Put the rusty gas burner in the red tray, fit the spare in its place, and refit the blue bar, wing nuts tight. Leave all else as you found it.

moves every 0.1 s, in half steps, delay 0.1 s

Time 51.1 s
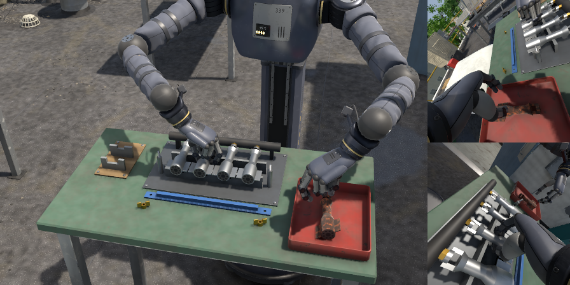C536 R489714534498600498597502476020t514529624i523562625m507567625r490543556l478542551e434662609 L560701480500600500598500521042t515482624i523425625m506425625r490459563l478460556e623665549

Lr500500502l500500502
Lr500500502l500500502
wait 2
Rt502521494i499490497m499490497 L500498500t500496500i500503500m500504500
R501498504t501507498i500497499m500496499 L500496500i500501500m500501500
Rt500499500i500501500m500501500 Lt501487498i500506499m500505499r500500498l501500499
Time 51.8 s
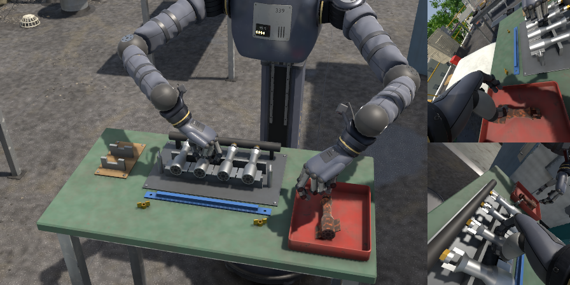C536 R489714534498600498597502476021t514529624i523562625m507567625r490543556l478542551e434662609 L559700480500600500597500525038t515480624i523426625m506427625r490459566l478460559e624665549

R500492502t500498500i500502500m500502500 L498500502500498500500t500497500i500501500m500501500r500501500l501501500
R500470500t500497500i500503500m500503500 L495502505500492500500t501489497i500506499m500507498r500500498l500500499
R493448495500502500500t500496500i500504500m500504500 L489502506500486500500t499505501i501499501m500500501r500500501l500500501
R475442477500510500500t501495500i500506500m500503500r500500503l500498503 L479502507500478500500l500500501
R456448460500522500500t501497500m500501500r500499504l500499503 L473502508500472500500m500497501
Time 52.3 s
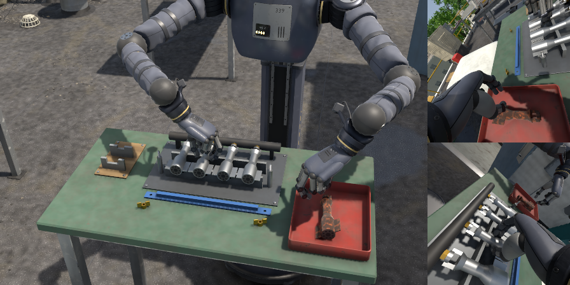C536 R488706533498600498597502475030t514524624i524567625m507571625r490543556l478542551e433659608 L557700481500600500595500532027t515473623i524430625m506431625r490460565l479461559e625666550

R456468458500538500500i500503500r500498507l501498506e492472501 L467502509500466500500i500499500
R463486465500550500500r500499504l501500504 L463502509500462500500
R468496472500554498500i500501500r499500503l500500503 L461502511500460500500
R472498474498554498500r500500502l500500502 L461502513500460500500
R474498475498556500500m499500500r500499503 L461502511498460500500
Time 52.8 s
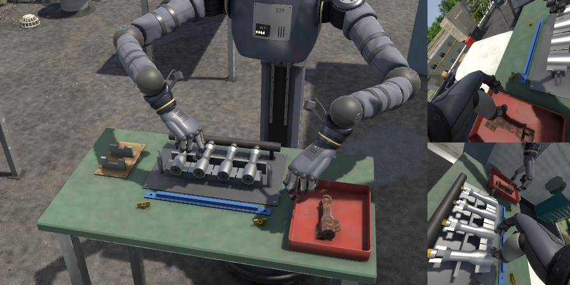C536 R478700523498600500579501439034t514522624i524571625m507572625r490541563l478540557e430654611 L548701484500600500579500561034t515477624i524428625m506429625r490460566l479461560e624668550

R477500477500556500500r500500502 L461504511500460500500
R477500477500554498500r500500502l500500501 L461504511500460500500
R475500477500554498500r500500501 L461504511500460500500
R475500477500556498500l501499501e499482496 L457504512500460500500
R475502477498556500500 L458508514500462500500
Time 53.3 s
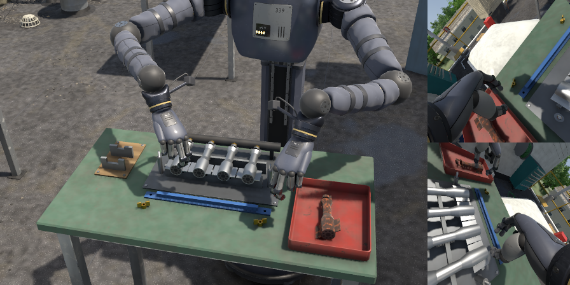C536 R472700518499600500544501410034t514522624i524571625m506572625r490540566l478540559e429653612 L538702486500600500555500584034t515477624i524428625m506429625r490460566l479461560e618669549

R476504475498556500500 L456514514498464500500
R476510475500554498500 L455520512498466500500e449506495
R474518473500552498500 L455528512500474500500
R472526476500548500500 L459532512500484500500
R477540479500536500500 L465536511
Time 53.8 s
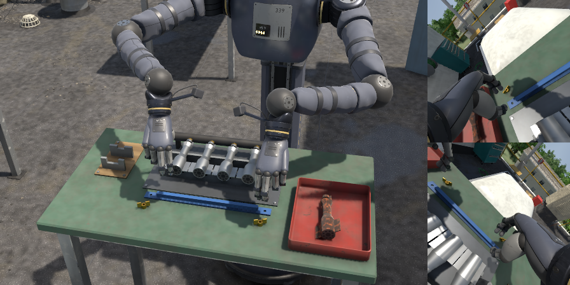C536 R464703510500600500490500400034t514522624i524571625m506572625r490540566l479539560e432652607 L525707490500600500525500597034t515477624i524428625m506429625r490460566l479461560e603673549

R483552482500520500500 L471534508500498500500
R486552488500508500500 L479530507
R491542491 L485520506
R493522495 L492510503
R500506500
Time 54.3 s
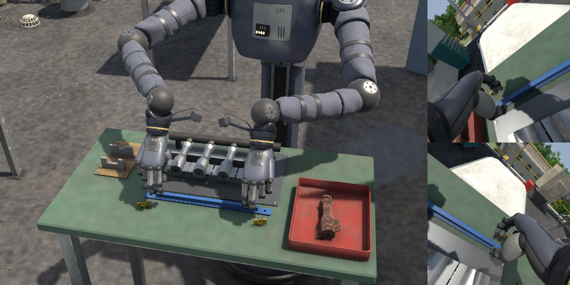C536 R460715506500600500477500403034t514522624i524571625m506572625r490540566l479539560e436657605 L519715492500600500523500597034t515477624i524428625m506429625r490460566l479461560e598675550

hold
hold
R500500500
hold
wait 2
R498512500t501505500i500496500m500495500 L498512500t500495500i500505500m500504500
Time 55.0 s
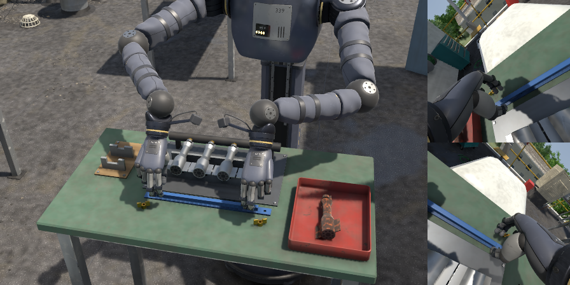C536 R460715506500600500477500403034t514522624i524571625m506572625r490540566l479539560e436657605 L519715492500600500523500597034t515477624i524428625m506429625r490460566l479461560e599675550

R496524501500502500500e502504500 L496524501500502500500
R498528502m500495500 L496528501t500495500i500505500m500504500
R500520500t500504500i500496500m500495500 L498522500t500496500i500505500m500504500
R500512500m500495500 L500514502t500496500i500505500m500504500
Rt500503500i500496500m500495500 Lt500496500i500505500m500504500
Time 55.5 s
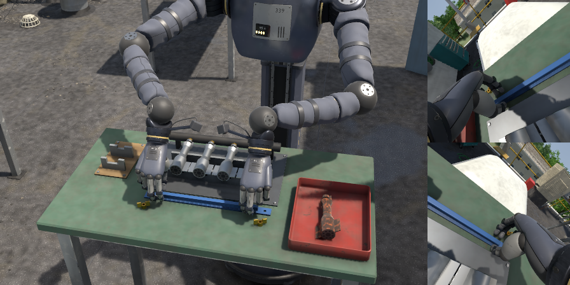C536 R459721506500600500476500403021t515529624i524565625m506564626r490540566l479539560e436659605 L518721492500600500524500597020t515471624i524436625m506435625r490460566l479461560e598678551

Rt500503500i500496500m500495500 Lt500496500i500505500m500505500
Rt500504500i500496500m500495500 Lt500496500i500505500m500505500
Rt500504500i500496500m500494499 Lt500496500i500506500m500505500
Rt500504500i500496500m500494499 Lt500496500i500506500m500505500
Rt500499500i500496500m500499500 Lt500501500i499501499m500505500
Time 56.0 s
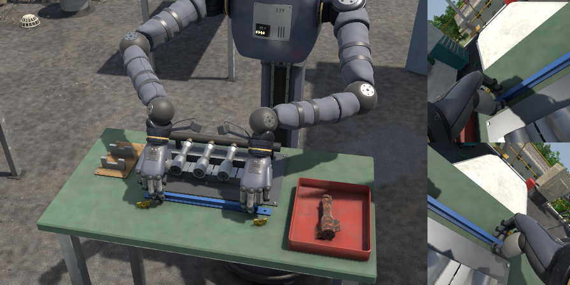C536 R459721506500600500476500403011t515532625i524559625m506557626r490540566l479539560e436659605 L518720492500600500524500597009t515467625i525443626m506442625r490460566l479461560e598678551

Ri500496500 Lt500496499i499503499m500501500
Ri500496500 Lt501488496i498506498m500502498r500500498l500500498
R500496500i500495500 L500496500t502481494i499508498m499505497r500500497l501500497
R500478498t500505499i500499500m500498499 L500478498t502481493i498509496m499507496
R500454498t501512497i499497498m500495498r500500498l500500498 L499452496t502482494i498510496m499508496r500500497l501499497
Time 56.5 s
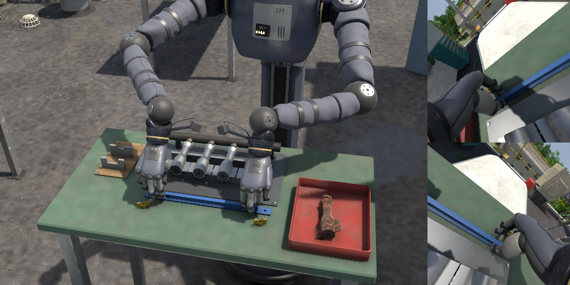C536 R459719506500600500476500403010t515530625i524555626m506556625r490540566l479539560e436658605 L518719492500600500524500597007t515465624i524443626m506443625r490460563l479461557e598677551

R503426506t501518495i498494497m500493497r500500497l500500497 L501424506r500500497
R507410521t501516495i498494497m500493497r500500497l501500497 L505408522l500500498e512464484
R512412547t501510497m500495498r500500497l501500497 L513410549m500507497r500500497l500500498e524468487
R514436555t499496503i501499502m500499502r500500502l500500503 L516434554
R509472535t499497503m500500502r500500503 L509470533t501482494i498511496m500506498r500499497l500499498
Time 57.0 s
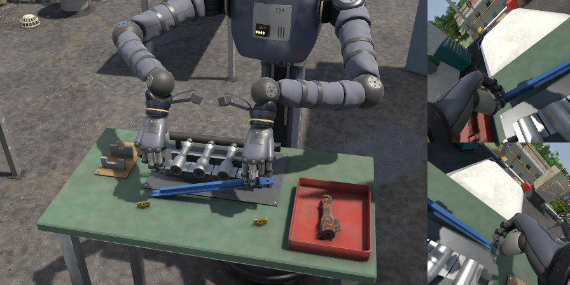C536 R461699514500600499476499403000t516542623i523553625m506551624r490540563l479539556e430650610 L520699500500600499524501597007t516465624i524443626m506444624r490460559l479460554e602670548

Rt499499502i501498500
Ri500497499m500499500l500500501
R499502496t501508497i499495498m500496498r500500499l500500499 Lm500505498r499499499l500499499
Rt501513495i498493498m499494497r500500497l501500497 L500498502
Rt500503498i499498499m500498499
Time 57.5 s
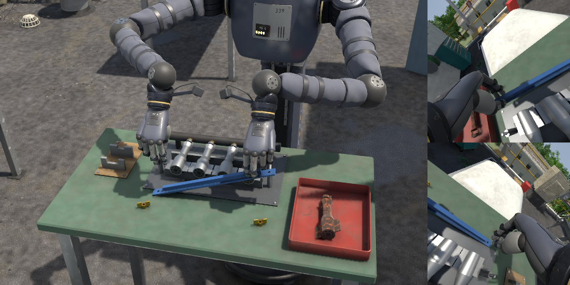C536 R461699515500600500476500403000t515542624i524550625m506550625r490540565l479539558e429650611 L521698500500600500524500597007t516466625i524443626m506444624r490458557l478459552e602670548

R500500502500500498500t500502499i499499499m500499499 Lt500482493r500499499
R499506496499498494500t500496500i501507501m501506500r499500500l500500501
R499512494498496488500t500488501i502516502m500515501r500500502
R499520492495494480500t500483501i502515500m500518501l500500502
R499524490494494475500i499512499r500500502 Lt499482494m499504499l500500499
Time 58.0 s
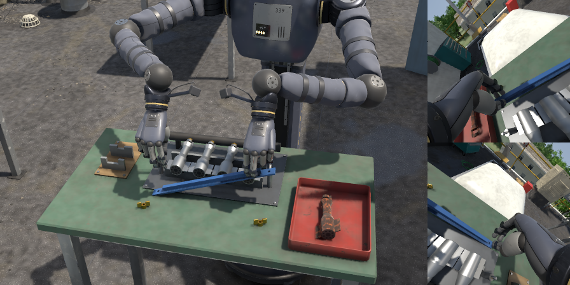C536 R462700514507600499478501402010t515535624i525560627m506559625r490540564l479539558e429651611 L521698501500600500524500597007t516466624i524443626m506444624r490458556l478458551e602670548

R498528488494492473500m500507500l500500501
R498530486494492475500
R498534488495494478500
R501532490496496486500i500501500
R501528494
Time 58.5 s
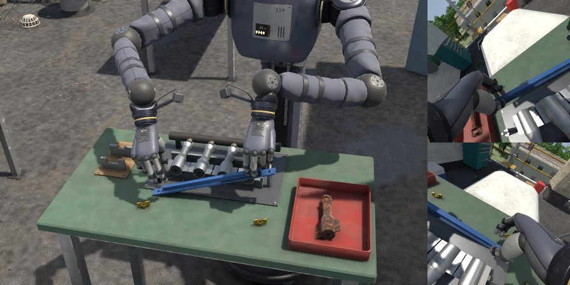C536 R462708510528596496485500401030t515524625i524569625m506570625r490540566l479539559e429658614 L521698501500600500524500597007t515466625i524443626m506444624r490457556l478458551e602670548

R501522496500500498500
R502512498
hold
hold
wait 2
R504512501t500506500i500495500m500495500
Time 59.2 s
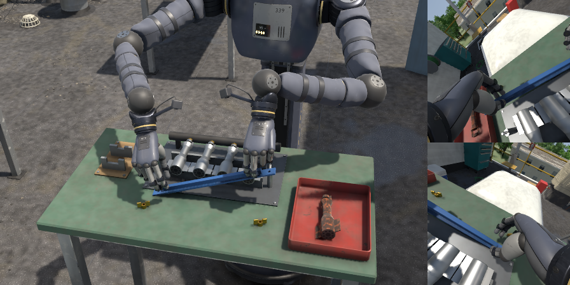C536 R462712509530595495485500401031t515524625i524570625m506570625r490540566l479539559e430661613 L521698501500600500524500597007t515466625i524443626m506444624r490457556l478458551e602670548

R508522501
R508526501t500506500i500495500m500495500
R506520499t500505500i500495500m500495500
R504512499t500505500i500495500m500495500
Rt500505500i500495500m500494500
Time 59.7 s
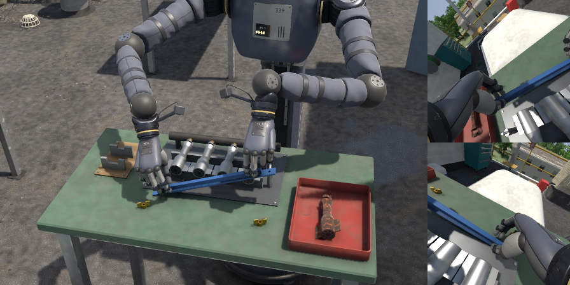C536 R464717509530595496485500401016t515532625i524562626m506563626r490540566l479539559e431664613 L521698501500600500524500597007t515466625i524443626m506444624r490457556l478458551e602670548

Rt500505500i500495500m500494500
Rt500501500i500495500m500499500 Lt499481493m500503499
Ri500494500m500500499
Rt500507498i500498499m500496498
Rt501514496i499496498m499493497r500501499l500500499
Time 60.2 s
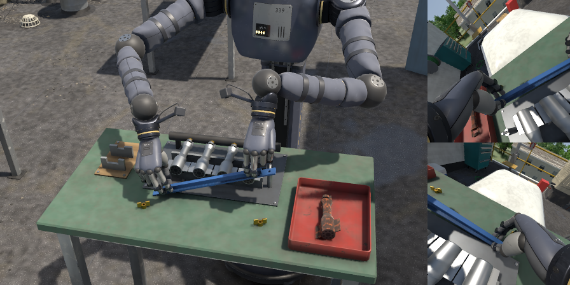C536 R464717509530595495485500401011t515533625i524557626m506560626r490540566l479539559e431664613 L521698501500600500524500597007t515466624i524443626m506444624r490457556l478458551e602670548

R500498502t501520493i498493496m499491496r500500497l501500497
R500490502501500504500t502520493i498490496m499491496
R496478503501502510500r500500497l501501497e495478497
R495460509502504518500r500500497l501501497 L500496502
R497446519503506524500 L503494506
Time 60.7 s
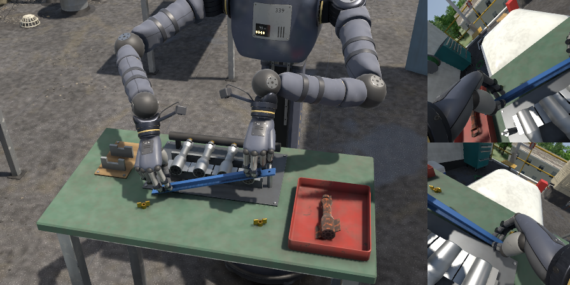C536 R463715510525597496484500401007t515535625i524557625m506557625r490540562l479540556e430660613 L521698501500600500524500597007t515465624i524443626m506444625r490457556l478458551e602670548

R502438526504508526500r500500497l500500498 L504492512
R502436532506508525500 L504492518
R507442539505506522500r500501497l500500498 L506492527
R510454545504504518500 L507492537
R509472551503502510500e483480521 L508492545
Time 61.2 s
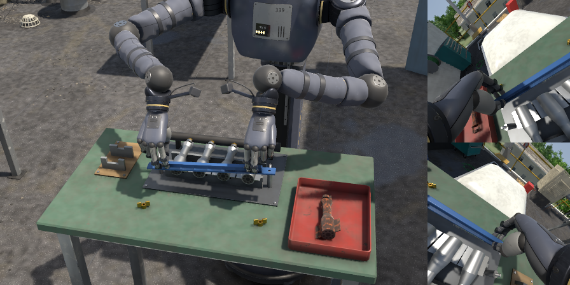C536 R463699518503600499478499403007t515535625i524557625m506557625r490540558l479540553e427651614 L522696505500600500524501597007t514465624i524443626m506443625r490457556l478458551e604671548

R509486551501500504500r499501499l500501499e481484525 L509496547
R508498543500500502500 L508502541
R506504531 L506506531
R505508520r500502499l500501499 L505508520
R501508510 L503508510
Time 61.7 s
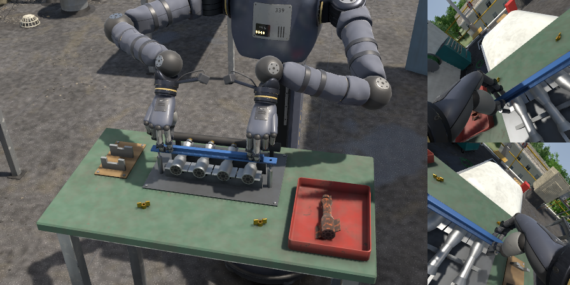C536 R465698529500600499477499403007t515535625i524557625m506557625r490542557l478541551e423649620 L523696516499600499524501597007t514465624i524443626m506443625r490457556l478458551e607673549

L501506504
L500502502
hold
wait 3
R500500502
R501502504 L500502500
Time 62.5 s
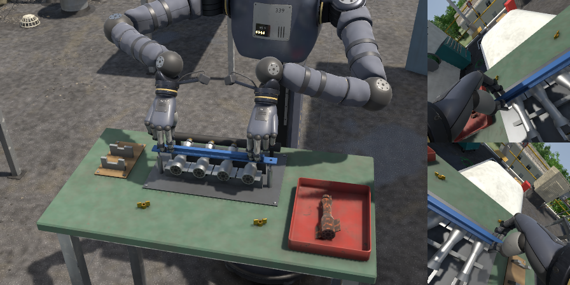C536 R465699530500600500477500403007t515535625i524557625m506557625r490543556l478542551e423650620 L524698516500600500524500597007t514465624i524443626m506443625r490457556l478458551e607674549

R501504506 L500506500
R501504504 L500508502
R500506502 L500506502m500506498
R500506500 L500506500
R500508500 L500508500
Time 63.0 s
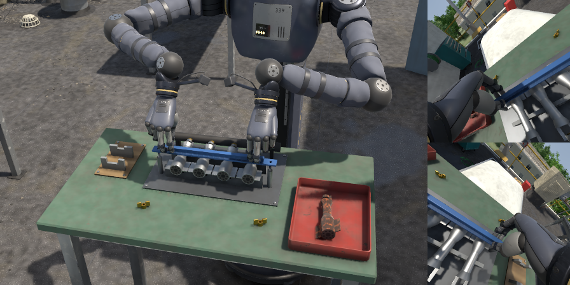C536 R465700531500600500477500403007t515535625i524557625m506557625r490543556l478542551e423651621 L524699516500600500524500597007t514465624i524443626m506443626r490457556l478458551e607675550

R500510500 L500510500
R500510500 L502510502
R500510500 L502510502
R500510502 L500510500
R500510502 L500512500
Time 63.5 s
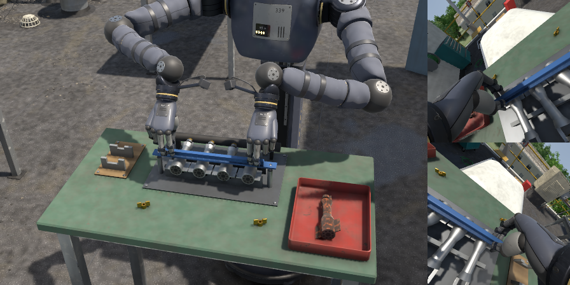C536 R465703531500600500477500403007t515535625i524557625m506557625r490543556l478542551e423652621 L524702516500600500524500597007t514465624i524443626m506443626r490457556l478458551e607676550

R500508500 L500510502
R500508500t502518494i497489496m500491496 L502508502
R500506500 L502506500
hold
Lt501482494m500506497
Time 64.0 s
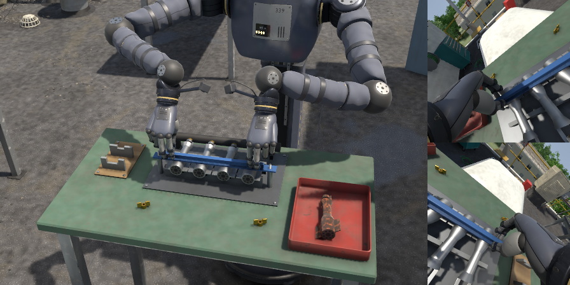C536 R465705531500600500477500403007t515535625i524557625m506557625r490543556l478542551e423653621 L524704516500600500524500597007t514465624i524443626m506443626r490457556l478458551e608677551

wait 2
Rt501510497i499495498m500496498 Lt500491497i499505498m500503498
R500498502t500501500i500500501m500499500 L500498500t499500500i499500500m499500500
Rt500499500i500502500m500502500 Lt500501500i500498500m500498500
R500494498t500497500i500502500m500503500 L500494500t500502500i500497500m500497500
R497480492t500496499i500503499m500504499 L501482492t500503500i500496500m500496500
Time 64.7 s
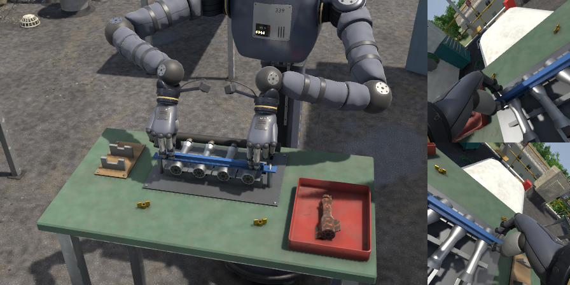C536 R465705531500600500477500403011t515533625i524559626m507559625r490543556l478542551e423653621 L524704516500600500524500597011t514467625i524442626m506441626r490457556l478458551e608677551

R491468481500498500500t500493500i500507500m500507500r500499502l500499501 L499472480500498500500t500507500i500492500m500492500r500501502l500501501
R478474455500490500500t500491500i500511500m500510500r500500504l501498505 L501478451500492500500t501510500i500489500m500489500r500503503l501502505e488476487
R466490432500482500500t500493500r500499504l500499504 L502490425500484500500t501507500m500492500r500502506l501501504e480476489
R463498424500474500500r500498506l501498504 L502498415500476500500r500501504l501502504e468480490
R466500430500466500500r500498505l500499504 L501500419500470500500l501501504e458482492
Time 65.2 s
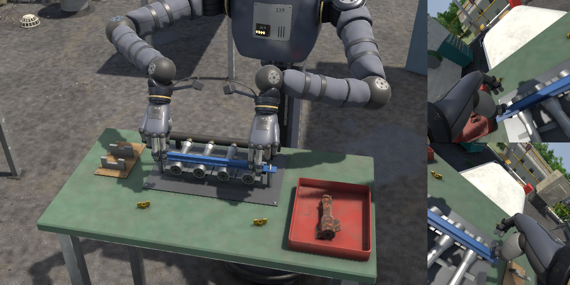C536 R461700522500600500484500401030t515524625i524569626m507569625r490542560l478540554e425651617 L524700507500600500518500598031t515477625i524431626m506430626r490460560l478460554e605673549

R469502440500464500500r500499504l501499504 L502502425498466500500r500500502l500500504
R470506444498464500500 L503508431498466500500r500500502
R472522443498466500500r500500502 L501522435498470500500r500500502l500500502
R472536443500470500500 L502538439500474498500t500499500r500500502
R478552457500480500500 L502550453500484498500r500500502
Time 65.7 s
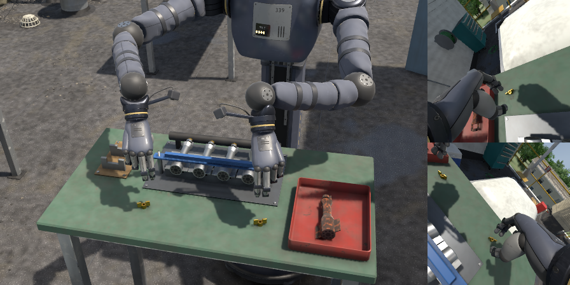C536 R452703503500600500518500402033t515523625i524571626m507570625r490540566l479539559e436654604 L524703485500600500487500599033t515477625i524429626m506430626r490460564l478461559e590668548

R486558474 L502554471
R490550487 L500546488
R495534495 L501532494
R497518496 L500518498
L500506500
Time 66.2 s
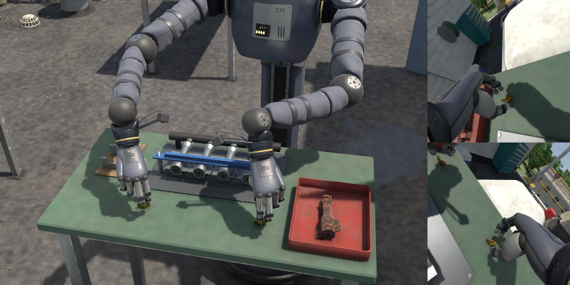C536 R449715498501600500524500403033t515523625i524571626m507570625r490540566l479539559e443659599 L525715479501600500482500598032t515477625i524429626m506430626r490460566l478461560e587671549

hold
hold
hold
hold
R498508502t500505500i500495500m500496500 L500508500500504502500t500494500i500506500m500505500
R498518502500502500500t500506500i500494500m500495500 L500516500498510502500m500506500
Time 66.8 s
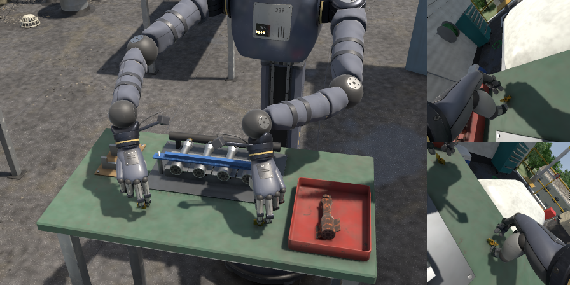C536 R449716497500600500524500403033t515523625i524571626m507570625r490540566l479539559e443659599 L525715479501600500482500598032t515476625i524429626m506430626r490460566l478461560e587671549

R498522502500504502500t500506500i500494500 L500522500498510502500t500494500i499507500m500506500
R500522500t500505500i500494500m500495500 L500524500500508502500t500494500i499507500m500506500
R500520500t500505500i500494500m500495500 L502524500t500494500i500507500m500506500
R500516500t500505500i500494500m500495500 L502518500500502500500t500494500i500507500m500506500
Rt500505500i500494500m500495500 L500510500t500494499i500507499m500506499
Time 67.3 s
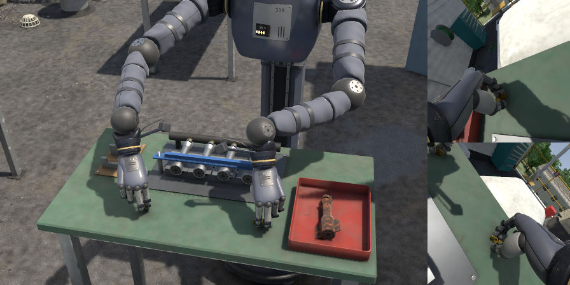C536 R448722498499600500522500402013t515533625i524560626m507561625r490540566l479539559e444662599 L525721479499600500489500599010t515466625i524441626m506441626r490460566l478461560e589675550

Rt500505500i500494500m500495500 Lt500499499i500502499m500506499
Rm500495500 L500502502t500497499i500503499m500501499
Rt500500499i500499499m500495500 Lt501491498i499504499m500502499l501500499
Rt500507498i499495499m499498499r500500499 Lt502486496i499507498m500504498r500500497l501500497
Rt501514496i498493498m499497498r500500497l500501498
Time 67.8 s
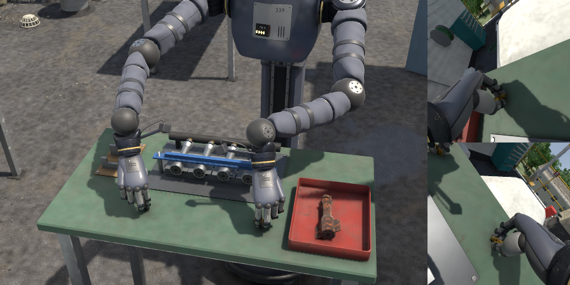C536 R448722498499600500522500402008t515533625i524556626m507556626r490540566l479539559e444662599 L525722479499600500489500599006t515464625i524444626m506443625r490460565l479461559e589675551

Rt501514496l501500497 Lr500500497l501500497
R500496500m500496497r500500497l501500497 L500498500i498506498r500500497l501499497
R500480502i499494497m500495497r500500497l501501498e488484504 L500480500e505486493
R501458504m500494497r500500497l500500498 L501458504m499506497r500500497l500500498
R505436520500504500500r500500497l500500498 L505434520i498507497r500499497l500500498
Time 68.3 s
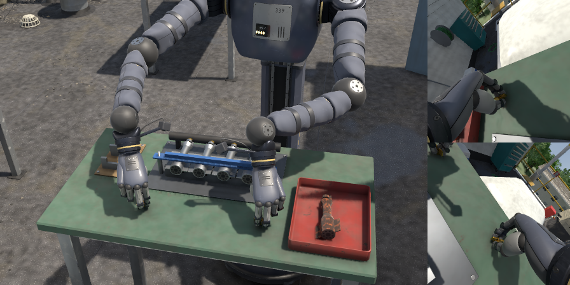C536 R448718498499600500522500402005t514536624i524555626m506558625r490540561l479540555e442659600 L525718479499600500489500599005t515464624i524444626m506443626r490460560l479460554e590673549

R509422537500508498500r500500497l500500498 L509422539500502500500l500500498
R515426563500510500500t502512496i498493498l500501498 L516424560t502487496i498508497r500499498l500499498
R519438580500512500500t503514495m499493497r500501497l500501498 L519438580500502500500t502486495m500507497
R522452590500514500500i498492497e440468575 L523452592502504500500t502485495r499499499l500499499e550502499
R523462594500512498500m500492497l500501499e447472572 L523462594i498508497r499499499l500499499e545502502
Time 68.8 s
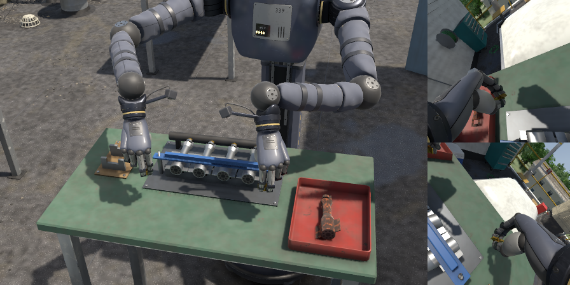C536 R452700515499600499512499401004t515537624i524555626m506558625r490541557l479540552e426651616 L529700496499600499491501600005t515463624i524444626m506443625r490459557l479459552e602672548

R523478592502508498500r499501499l500501499 L525478591
R521494582l500501499 L522494584
R514508557 L514508559r500498499
R508516531r500501499 L506516531
R504514512 L502514512
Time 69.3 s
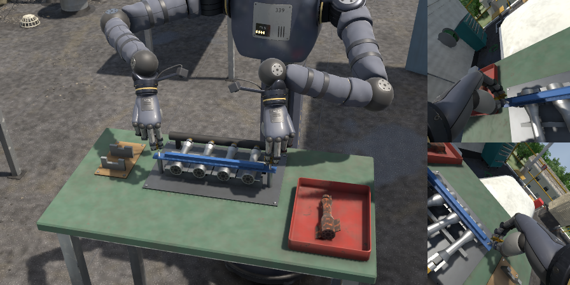C536 R456698532500600499508499400004t515537624i524554625m507558625r490542556l478542551e419649628 L534698514499600499492501600005t515463624i524444626m506443625r490457556l478459551e608675550

L501506504
hold
L500498500500502500500
hold
L500500500
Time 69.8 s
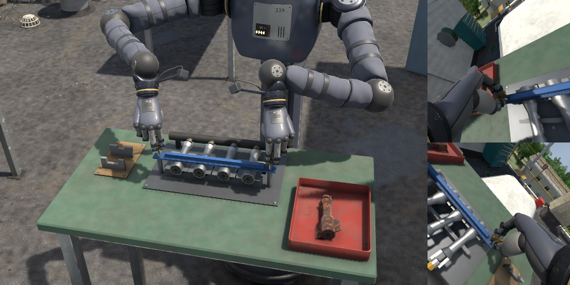C536 R457700533500600500509500400004t515537624i525554625m507558625r490543556l478542551e418650630 L534700515499600500493500600005t515463624i524444626m506443625r490457556l478459551e609676550

hold
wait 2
R502504500 L500506500
R504512497500502500500 L498512500500498498500
R502516500 L500514500
R500516500 L500514500
